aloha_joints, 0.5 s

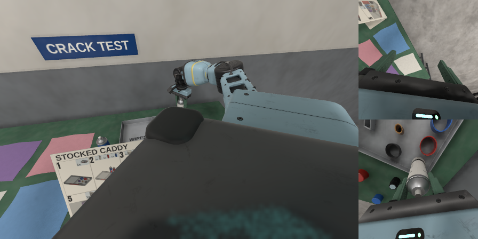R joints 93 78 -105 56 -80 72 -103, 367 -714 146, 1 0 -100, 99 -17 1, 49. L joints 113 34 -76 69 94 -116 37, 525 273 463, 0 0 -100, 0 100 0, 110. Torso joints 514. Base. Head -63 41. Camera 55 -75 646, 34 -67 -66, -89 -45 0
[1.979, 0.601, -1.324, 1.206, 1.642, -2.018, 0.648, 1.00, 1.625, 1.358, -1.828, 0.982, -1.388, 1.265, -1.801, 0.45, 0.514, 0.000, 0.000, 0.000, -1.099, 0.722]

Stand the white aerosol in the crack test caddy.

[1.978, 0.601, -1.324, 1.207, 1.642, -2.018, 0.648, 1.00, 1.554, 1.324, -1.833, 0.934, -1.343, 1.202, -1.826, 0.36, 0.514, 0.000, 0.000, 0.000, -1.097, 0.723]
